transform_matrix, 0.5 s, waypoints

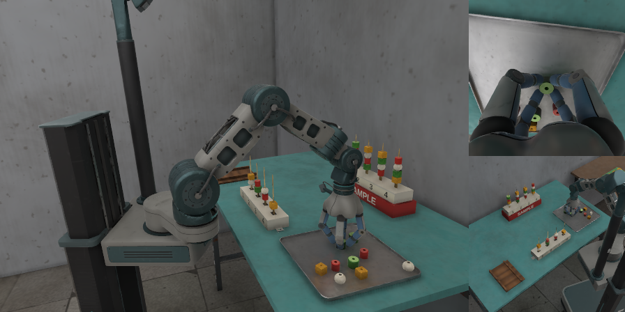R 570 37 31, 0 0 -100, 94 -33 0, 25, tips 0 -22 157, 21 0 157, 0 22 157, -23 0 157. Base. Camera 354 -828 574, -10 95 -29, 99 9 -6
matrix: 0.328 0.945 -0.004 0.570 0.945 -0.328 -0.002 0.037 -0.004 -0.003 -1.000 0.031; gripper: 0.025; thumb: 0.000 -0.022 0.157; index: 0.021 0.000 0.157; middle: 0.000 0.022 0.157; ring: -0.023 0.000 0.157
base: 0.000 0.000 0.000

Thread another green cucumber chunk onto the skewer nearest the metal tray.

matrix: 0.327 0.945 0.004 0.555 0.945 -0.327 0.004 0.050 0.005 0.003 -1.000 0.100; gripper: 0.009; thumb: 0.000 -0.017 0.155; index: 0.014 0.000 0.153; middle: 0.000 0.015 0.153; ring: -0.016 0.000 0.154
